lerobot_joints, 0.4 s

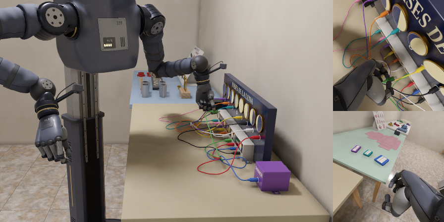R joints 17 89 -72 141 -5 -62 136, 335 -329 138, 21 27 -94, 77 -64 -1, 10, tips 17 29 106, 17 65 108, 6 43 74, -10 40 66, -21 39 59. L joints -33 32 21 136 31 -95 151, 317 379 127, 64 -28 -71, 50 -55 67, 0, tips 18 -36 106, 19 -57 109, 7 -45 63, -10 -43 56, -22 -42 51. Torso joints 825. Base. Camera 1129 -757 558, -66 69 -30, 71 70 2
{"right_j1.pos": 17.3, "right_j2.pos": 89.5, "right_j3.pos": -71.9, "right_j4.pos": 141.1, "right_j5.pos": -5.1, "right_j6.pos": -61.8, "right_j7.pos": 136.2, "right_grip.pos": 10, "right_thumb_x.pos": 17.1, "right_thumb_y.pos": 29.4, "right_thumb_z.pos": 106.1, "right_index_x.pos": 17.5, "right_index_y.pos": 65.1, "right_index_z.pos": 108.0, "right_middle_x.pos": 6.4, "right_middle_y.pos": 43.2, "right_middle_z.pos": 74.1, "right_ring_x.pos": -9.6, "right_ring_y.pos": 40.2, "right_ring_z.pos": 66.0, "right_little_x.pos": -21.1, "right_little_y.pos": 39.5, "right_little_z.pos": 59.5, "left_j1.pos": -33.0, "left_j2.pos": 31.9, "left_j3.pos": 21.0, "left_j4.pos": 136.2, "left_j5.pos": 30.9, "left_j6.pos": -94.7, "left_j7.pos": 151.4, "left_grip.pos": 0, "left_thumb_x.pos": 17.7, "left_thumb_y.pos": -35.5, "left_thumb_z.pos": 105.7, "left_index_x.pos": 18.6, "left_index_y.pos": -56.9, "left_index_z.pos": 109.0, "left_middle_x.pos": 6.8, "left_middle_y.pos": -44.8, "left_middle_z.pos": 62.6, "left_ring_x.pos": -10.2, "left_ring_y.pos": -42.6, "left_ring_z.pos": 55.9, "left_little_x.pos": -21.7, "left_little_y.pos": -41.7, "left_little_z.pos": 50.9, "t1.pos": 824.9, "forward.pos": 0.0, "left.pos": 0.0, "turn_left.pos": 0.0}

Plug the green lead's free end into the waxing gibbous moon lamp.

{"right_j1.pos": 17.4, "right_j2.pos": 89.4, "right_j3.pos": -71.9, "right_j4.pos": 141.1, "right_j5.pos": -5.1, "right_j6.pos": -61.8, "right_j7.pos": 136.1, "right_grip.pos": 10, "right_thumb_x.pos": 16.4, "right_thumb_y.pos": 29.5, "right_thumb_z.pos": 106.2, "right_index_x.pos": 17.3, "right_index_y.pos": 65.3, "right_index_z.pos": 108.6, "right_middle_x.pos": 6.4, "right_middle_y.pos": 43.3, "right_middle_z.pos": 74.3, "right_ring_x.pos": -9.7, "right_ring_y.pos": 40.2, "right_ring_z.pos": 65.8, "right_little_x.pos": -21.3, "right_little_y.pos": 39.5, "right_little_z.pos": 59.0, "left_j1.pos": -37.4, "left_j2.pos": 28.7, "left_j3.pos": 30.0, "left_j4.pos": 130.4, "left_j5.pos": 35.0, "left_j6.pos": -87.7, "left_j7.pos": 149.2, "left_grip.pos": 0, "left_thumb_x.pos": 20.7, "left_thumb_y.pos": -58.6, "left_thumb_z.pos": 91.7, "left_index_x.pos": 24.6, "left_index_y.pos": -31.9, "left_index_z.pos": 86.0, "left_middle_x.pos": 6.8, "left_middle_y.pos": -45.0, "left_middle_z.pos": 63.4, "left_ring_x.pos": -10.4, "left_ring_y.pos": -42.9, "left_ring_z.pos": 55.7, "left_little_x.pos": -21.3, "left_little_y.pos": -41.7, "left_little_z.pos": 50.9, "t1.pos": 825.6, "forward.pos": 0.0, "left.pos": 0.0, "turn_left.pos": 0.0}
